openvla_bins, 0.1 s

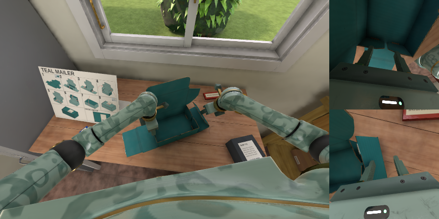R 237 6 686, -13 22 97, 94 -28 19, 52. L -67 93 640, 0 56 83, 35 78 -52, 59. Base. Head -10 56. Camera 671, 0 -56 -83

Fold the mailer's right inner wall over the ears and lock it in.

121 128 123 128 128 128 144 128 128 128 128 128 128 140 128 128 128 128 128
